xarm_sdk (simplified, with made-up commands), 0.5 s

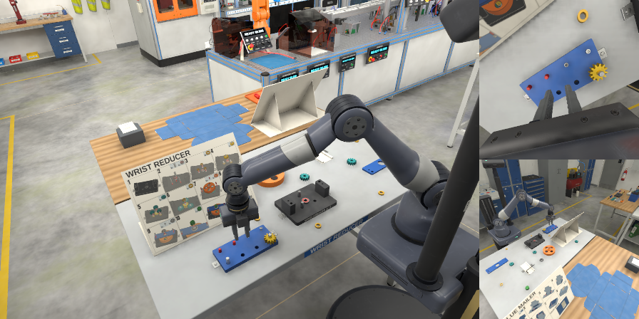R 333 500 79, 0 -1 -100, -26 -97 1, 26. Base. Camera -292 804 834, 74 -38 -56, -51 -86 -8
arm.set_servo_cartesian([332.9, 499.7, 78.7, 179.5, -0.4, -14.8])
arm.set_gripper_position(199)
base.move(0.0, 0.0, 0.0)

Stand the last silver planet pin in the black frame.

arm.set_servo_cartesian([314.0, 570.1, 72.7, 179.8, -0.3, -14.7])
